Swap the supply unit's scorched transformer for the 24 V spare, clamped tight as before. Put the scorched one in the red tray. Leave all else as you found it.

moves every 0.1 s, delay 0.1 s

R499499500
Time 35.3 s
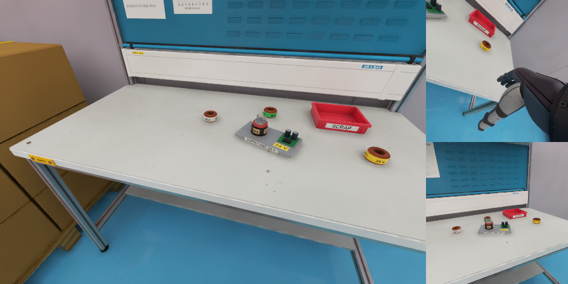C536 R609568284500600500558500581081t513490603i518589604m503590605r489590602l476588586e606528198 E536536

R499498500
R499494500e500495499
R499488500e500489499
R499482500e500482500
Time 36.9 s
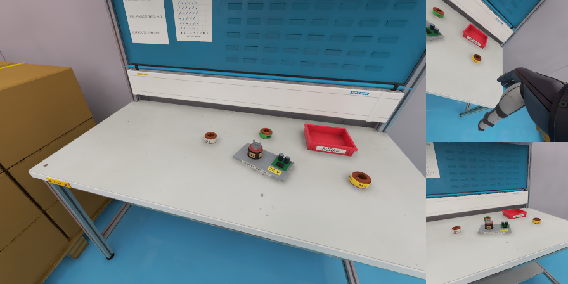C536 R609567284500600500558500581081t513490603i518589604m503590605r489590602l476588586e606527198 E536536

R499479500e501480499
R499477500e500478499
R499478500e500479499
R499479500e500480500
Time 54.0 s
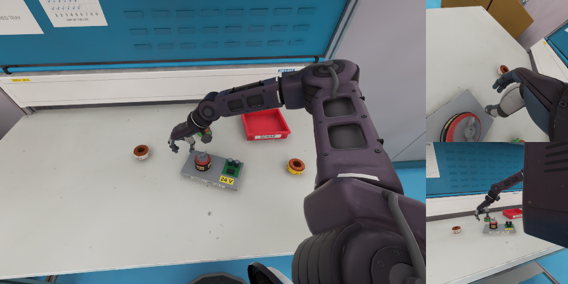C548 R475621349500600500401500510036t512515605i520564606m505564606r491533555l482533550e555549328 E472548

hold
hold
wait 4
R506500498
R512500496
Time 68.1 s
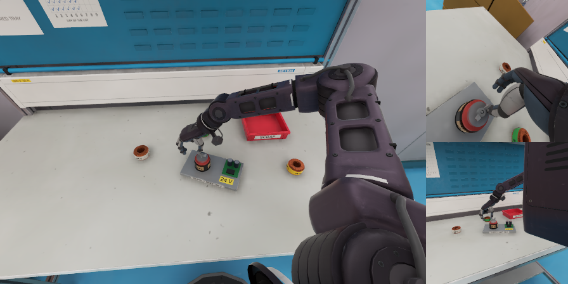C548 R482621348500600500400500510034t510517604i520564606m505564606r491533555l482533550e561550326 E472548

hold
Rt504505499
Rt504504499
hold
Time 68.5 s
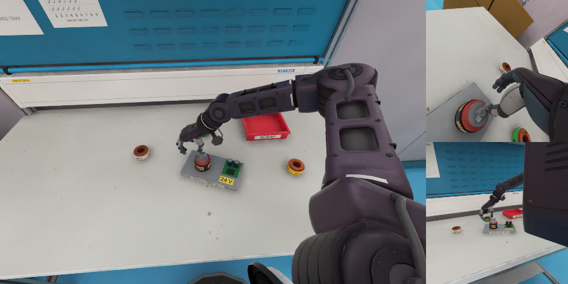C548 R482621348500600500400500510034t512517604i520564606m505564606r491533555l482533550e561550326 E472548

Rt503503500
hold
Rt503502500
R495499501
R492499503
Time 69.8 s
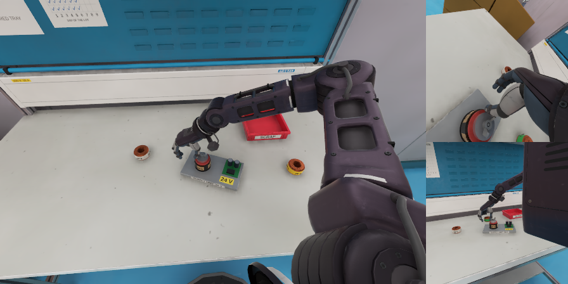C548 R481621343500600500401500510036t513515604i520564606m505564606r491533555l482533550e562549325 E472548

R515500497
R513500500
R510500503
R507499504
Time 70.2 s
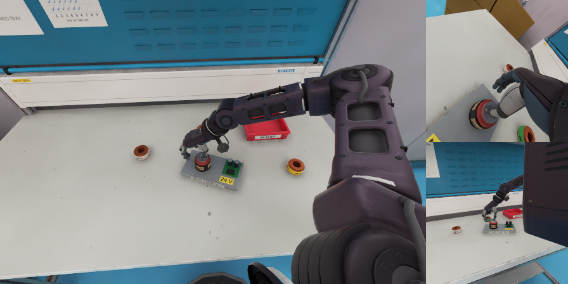C548 R486621343500600500400500510036t513515604i520564606m505564606r491533555l482533550e567550323 E472548

R504499506
R502499506
R501500507t498500500
R500500507
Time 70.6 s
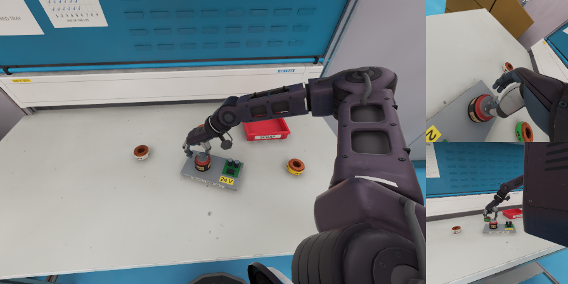C548 R488621346500600500401500510036t515515604i520564606m505564606r491533555l482533550e568550323 E472548

R498500507t496499500
R496499507
R495499507t495499500
R494500506t494500500
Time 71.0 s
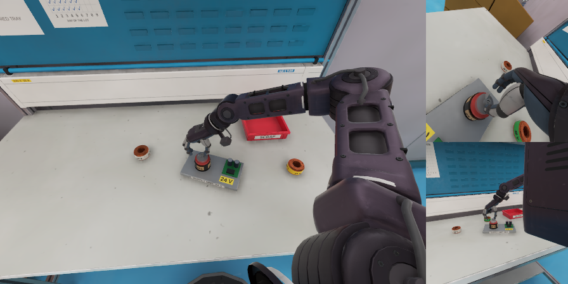C548 R487621348500600500401500510038t515513605i520564606m505564606r491533555l482533550e566551324 E472548

R493500505e493497503
R491500503t493503500
R491500502
R490500501t494506499
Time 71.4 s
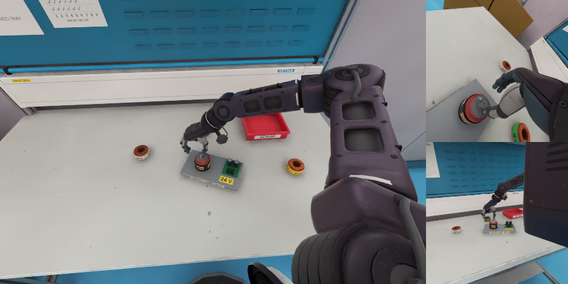C548 R484621349500600500401500510041t513510605i520564606m505564606r491533555l482533550e563550325 E472548

R490500499t495508499
R490499497t496509499
R490499499t497511499
R489499502
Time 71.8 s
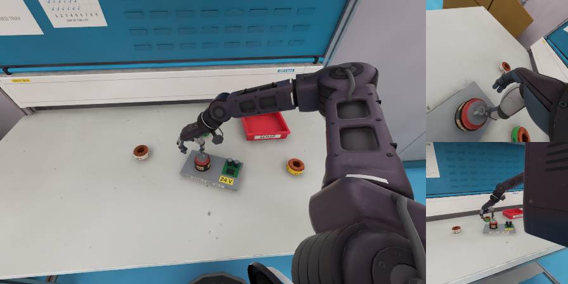C548 R482621349500600500401500510040t508511605i520564606m505564606r491533555l482533550e561550326 E472548

R488499500t501511499
R488499496t503507499
R491499490t504498500
R496500485t503495501
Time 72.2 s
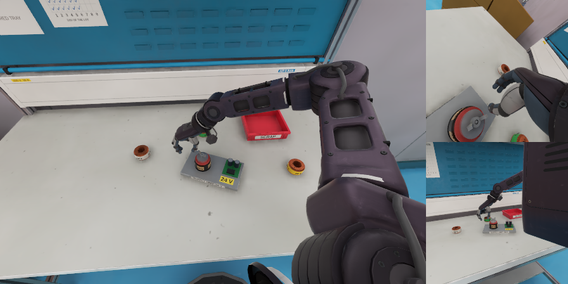C548 R478620348500600500400500510030t510521604i520564606m505564606r491533555l482533550e558549327 E472548

R504500483t502494501
R511500485
R515499489t501498500
R516499493
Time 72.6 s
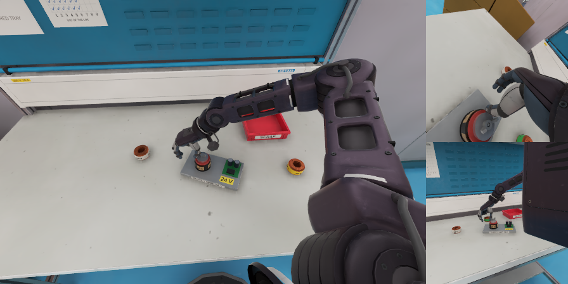C548 R481621343500600500401500510036t512515605i520564606m505564606r491533555l482533550e562548325 E472548

R515500497
R514500501
R511500504
R507499505
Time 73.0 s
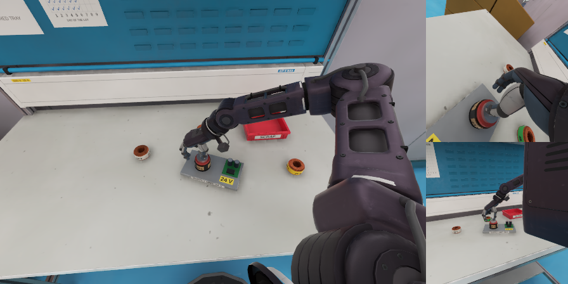C548 R486620343500600500400500510034t514517604i520564606m505564606r491533555l482533550e567549323 E472548

R504500506
R503500507t498497500
R501500507
R500499507t496496500
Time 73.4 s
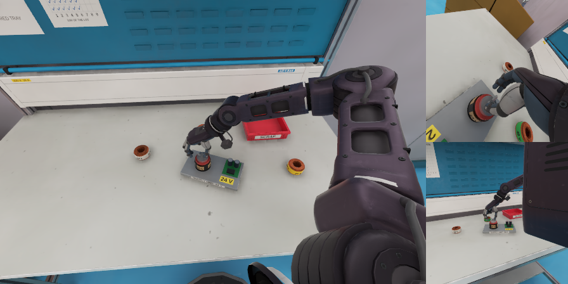C548 R488621346500600500401500510034t516517604i520564606m505564606r491533555l482533550e568550323 E472548

R497499507t495496500
R496500507t494496500
R496500505t493497500
hold
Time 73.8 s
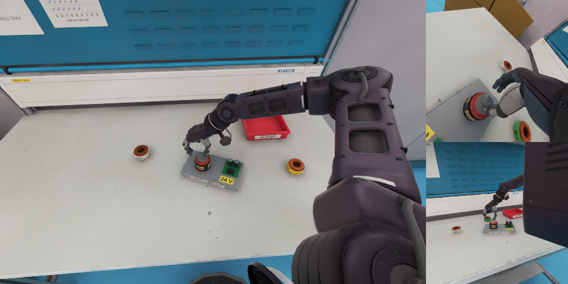C548 R487620348500600500401500510038t516513605i520564606m505564606r491533555l482533550e566551324 E472548

Rt492499500
Rt492500500
Rt492501500
hold
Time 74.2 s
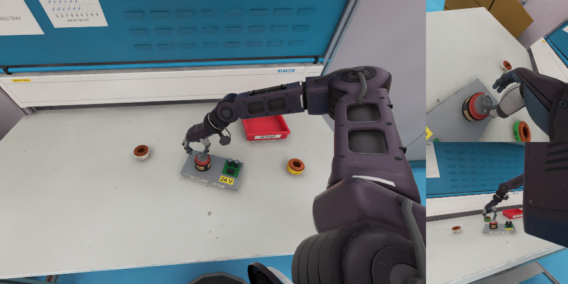C548 R487620348500600500401500510038t513513605i520564606m505564606r491533555l482533550e566551324 E472548

Rt493502499
hold
hold
Rt494502499
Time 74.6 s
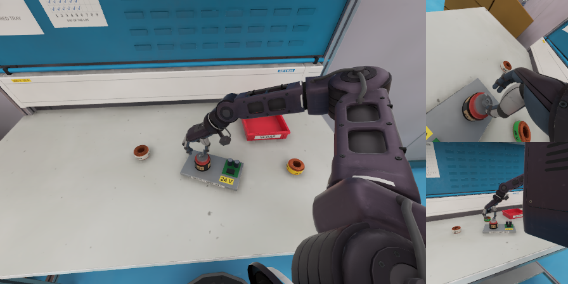C548 R487621348500600500401500510037t512514605i520564606m505564606r491533555l482533550e566551324 E472548

Rt495502499
hold
Rt496502499
R498499501
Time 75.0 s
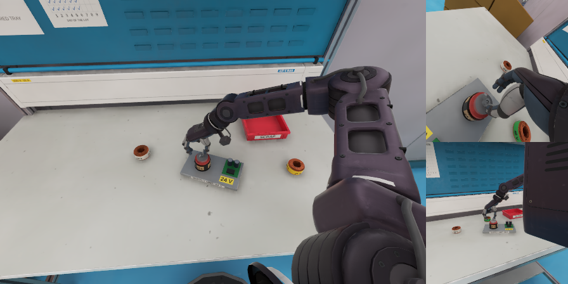C548 R487621348500600500401500510037t511514604i520564606m505564606r491533555l482533550e566551324 E472548

R496499502
R494499504
R492499504t497502500
R491499503t497503500
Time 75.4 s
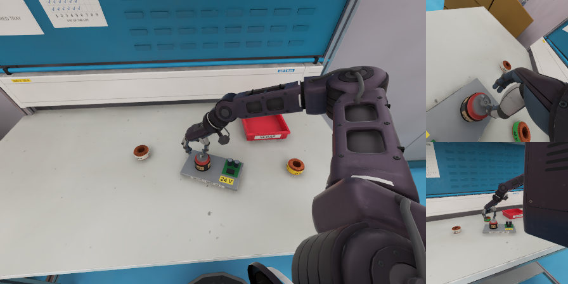C548 R486621349500600500401500510038t511513604i520564606m505564606r491533555l482533550e564551325 E472548

R491499501
R491499500
R491499498t498507499
R491499497
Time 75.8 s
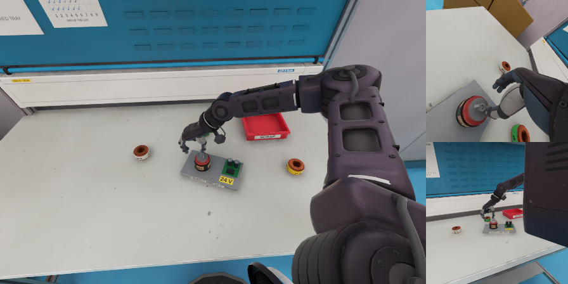C548 R483620349500600500401500510040t511511605i520564606m505564606r491533555l482533550e562551325 E472548

R493499497t499509499
Rt500510499
Rt501510499
Rt502510499
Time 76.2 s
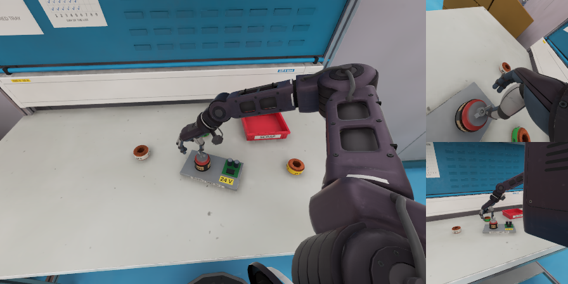C548 R482620349500600500401500510039t509513604i520564606m505564606r491533555l482533550e561550326 E472548

Rt503510499
hold
R494499501t503509499
R491499503
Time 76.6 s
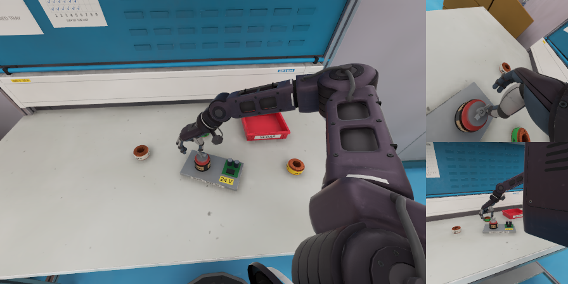C548 R482620349500600500401500510035t511516604i520564606m505564606r491533555l482533550e561550326 E472548

R488500501t503507499
R487500496t502503500
R491499490t500495501
R496499485t499493501
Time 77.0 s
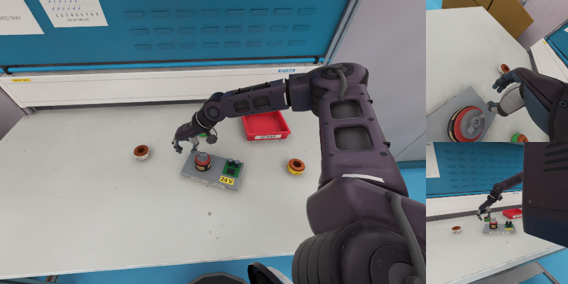C548 R478620348500600500400500510030t513521604i520564606m505564606r491533555l482533550e558550327 E472548

R504500484
R510499485
R514499489
R516499492
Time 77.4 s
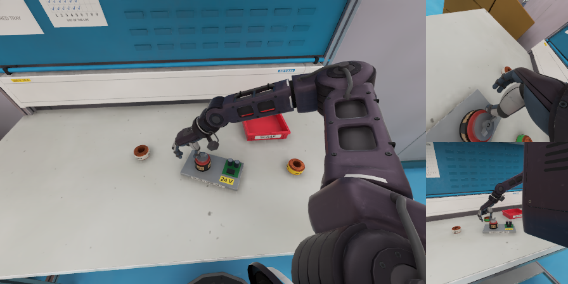C548 R481620343500600500401500510035t512516604i520564606m505564606r491533555l482533550e562549325 E472548

R516500497
R514500500
R510500504
R507500505
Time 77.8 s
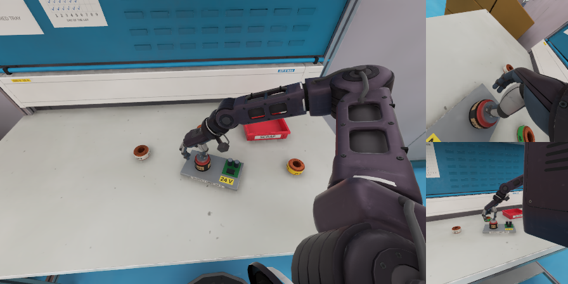C548 R486620343500600500401500510035t513516604i520564606m505564606r491533555l482533550e567550323 E472548

R504500506t500499500
R503500506
R501499507t498497500
R500499508t497496501
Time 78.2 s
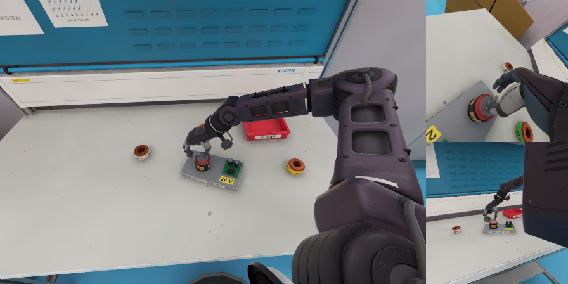C548 R488620346500600500401500510034t515517604i520564606m505564606r491533555l482533550e568551323 E472548

R498499508
R496500507t494496500
R496500505
Rt492498499
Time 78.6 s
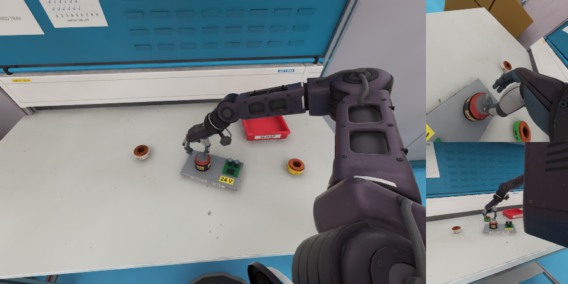C548 R487620348500600500401500510038t517513605i520564606m505564606r491533555l482533550e566551324 E472548

Rt492500499
Rt491501499
hold
Rt492502500
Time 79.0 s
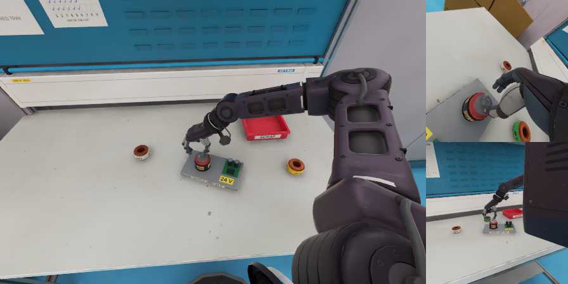C548 R487620348500600500401500510038t514513604i520564606m505564606r491533555l482533550e566551324 E472548

R498500502
R495500504t493502500
R493500503t499501500
R492499501t504501500
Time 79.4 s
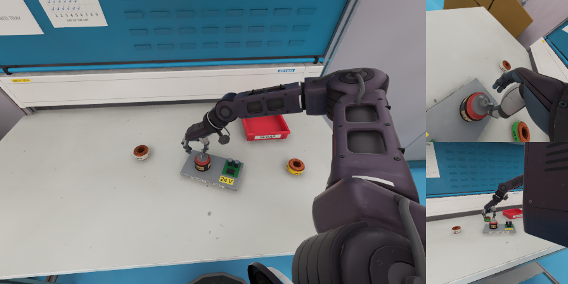C548 R486621349500600500401500510036t507515604i520564606m505564606r491533555l482533550e565551324 E472548

R492499500t505500500
R492499499t504500500e492495503
R493499498e493497503
R493499496e495498502
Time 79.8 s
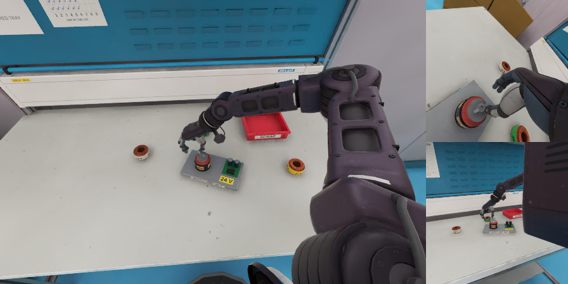C548 R483620349500600500400500510036t512515605i520564606m505564606r491533555l482533550e562550325 E472548

R495499496
hold
hold
hold
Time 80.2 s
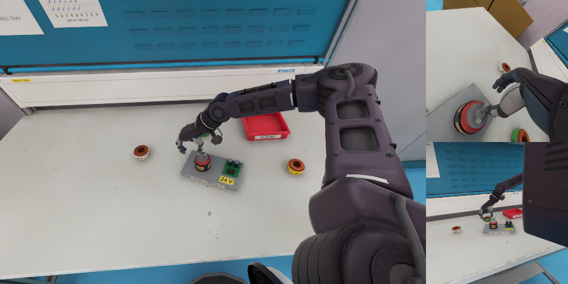C548 R482620349500600500401500510036t512515605i520564606m505564606r491533555l482533550e561550326 E472548

R496500502
R493500503
R489500500
R489500495
R492500489
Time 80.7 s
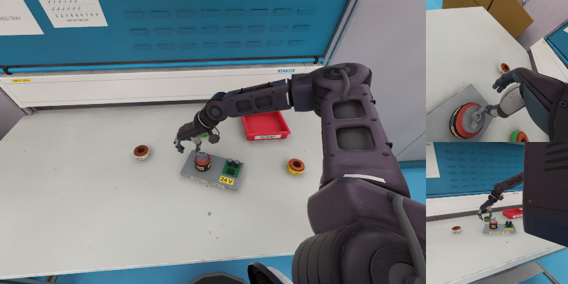C548 R479621349500600500401500510036t512515605i520564606m505564606r491533555l482533550e558550327 E472548

R497499485
R505499484
R511499486
R515500489
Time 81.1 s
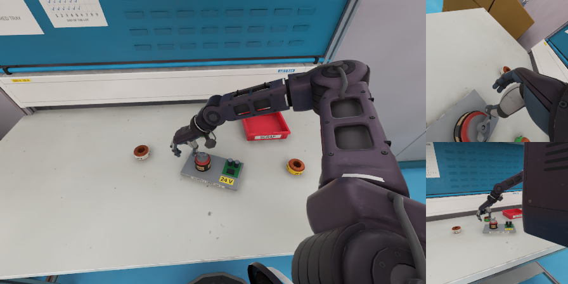C548 R479621344500600500401500510036t512515605i520564606m505564606r491533555l482533550e561549326 E472548

R516500493
R515499498
R514499501
R510499504
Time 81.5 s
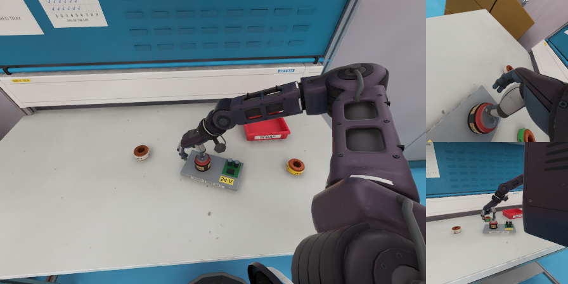C548 R485621342500600500401500510036t512515605i520564606m505564606r491533555l482533550e567550323 E472548

R506500505e504499498
R503500506
R502500506
R500499507
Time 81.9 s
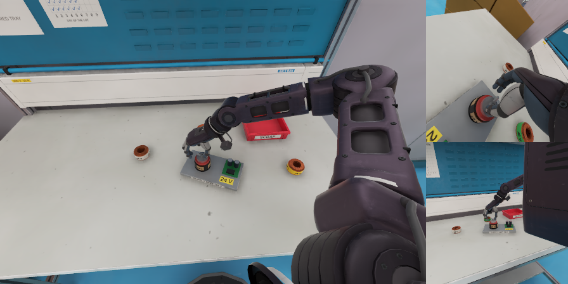C548 R488621345500600500400500510036t512515605i520564606m505564606r491533555l482533550e567550323 E472548

R499499507
R497499506
R496500505
hold
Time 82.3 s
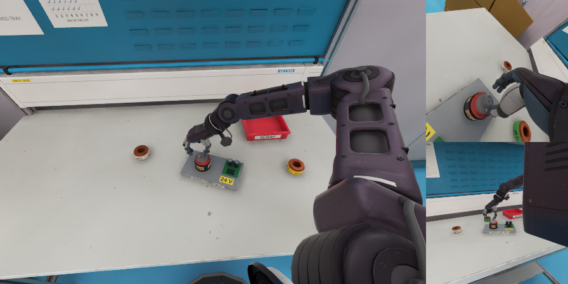C548 R487620348500600500400500510036t512515605i520564606m505564606r491533555l482533550e566550324 E472548

hold
hold
R504500498
R508501496
